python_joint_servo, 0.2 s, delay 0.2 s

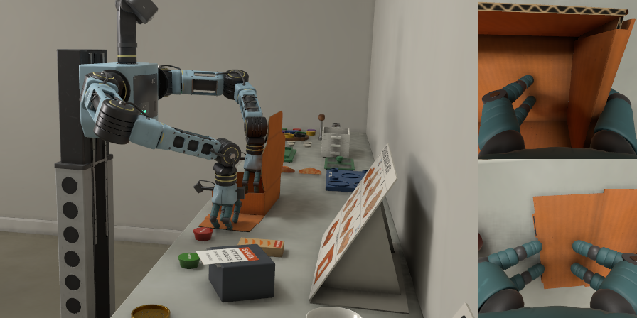R joints 73 59 -93 100 83 -69 -48, 458 -255 -2, 0 11 -99, 2 99 11, 36, tips 19 -26 111, 19 26 111, -19 26 111, -19 -26 110. L joints 92 25 -113 93 90 -69 -22, 461 87 19, 0 4 -100, 0 100 4, 71, tips 19 44 131, 19 -43 131, -19 -43 131, -19 43 131. Torso joints 670. Base. Camera 857 -1765 502, -23 95 -19, 97 24 2
right.servo_j([1.268, 1.030, -1.631, 1.744, 1.441, -1.212, -0.833])
right.gripper.move(0.036)
right.move_thumb(0.019, -0.026, 0.111)
right.move_index(0.019, 0.026, 0.111)
right.move_middle(-0.019, 0.026, 0.111)
right.move_ring(-0.019, -0.026, 0.110)
left.servo_j([1.601, 0.434, -1.977, 1.625, 1.563, -1.212, -0.386])
left.gripper.move(0.071)
left.move_thumb(0.019, 0.044, 0.131)
left.move_index(0.019, -0.043, 0.131)
left.move_middle(-0.019, -0.043, 0.131)
left.move_ring(-0.019, 0.043, 0.131)
torso.move(0.670)
base.move(0.000, 0.000, 0.000)

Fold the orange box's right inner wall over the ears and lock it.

right.servo_j([1.228, 1.146, -1.523, 1.743, 1.725, -1.123, -1.055])
right.gripper.move(0.038)
right.move_thumb(0.019, -0.027, 0.111)
right.move_index(0.019, 0.027, 0.111)
right.move_middle(-0.019, 0.027, 0.111)
right.move_ring(-0.019, -0.027, 0.111)
left.servo_j([1.590, 0.405, -1.994, 1.603, 1.549, -1.220, -0.371])
left.gripper.move(0.077)
left.move_thumb(0.019, 0.043, 0.130)
left.move_index(0.019, -0.050, 0.132)
left.move_middle(-0.019, -0.049, 0.131)
left.move_ring(-0.019, 0.044, 0.132)
torso.move(0.669)
